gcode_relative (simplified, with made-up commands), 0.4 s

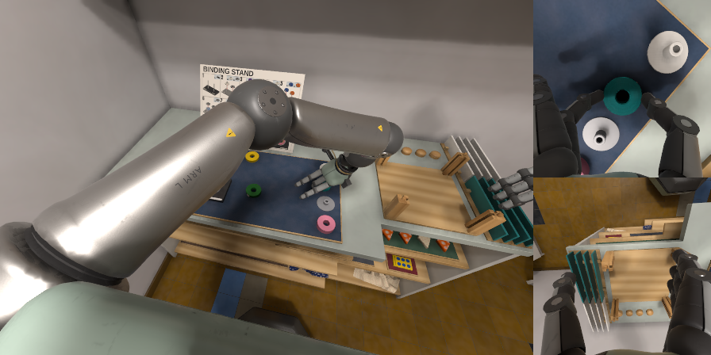R 473 -505 239, 0 0 -100, 0 100 0, 126, tips 0 -75 145, 23 74 147, 0 74 147, -23 74 147. L 605 -98 33, 29 19 -94, 54 -84 0, 50, tips 0 35 145, 23 -99 133, 0 -32 146, -23 -101 131. Base. Head 12 50. Camera 131 12 596, 63 13 -77, 20 -98 0

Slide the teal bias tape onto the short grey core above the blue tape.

T1 G91 G1 X0.0 Y0.3 Z0.2
T2 G91 G1 X-12.1 Y63.2 Z44.0 A0.2 B0.0 C4.9 S33.7
T2 M100 (thumb) 0.0 -2.5 -1.2
T2 M100 (index) 0.0 7.6 6.2
T2 M100 (middle) 0.0 1.1 -0.1
T2 M100 (ring) 0.0 8.3 5.8
